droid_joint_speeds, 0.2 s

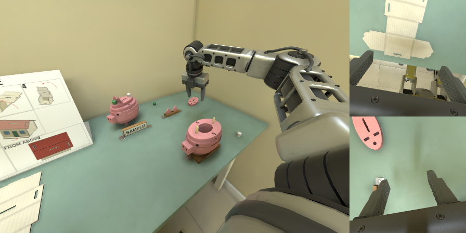R joints 114 61 -108 83 -95 95 91, 492 -445 117, 8 -26 -96, -95 -30 0, 63. L joints 149 52 -115 115 131 -98 58, 320 211 243, 0 0 -100, 0 -100 0, 110. Torso joints 238. Base. Head -35 35. Camera 112 -50 369, 67 -47 -57, -57 -82 0

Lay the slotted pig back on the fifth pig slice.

[-0.30, -0.34, -0.05, -0.88, -0.30, -0.50, -0.78, 0.38, 0.00, 0.00, 0.00, 0.00, 0.00, 0.00, 0.00, 0.00, 0.000, 0.000, 0.000, 0.00, 0.00, 0.00]
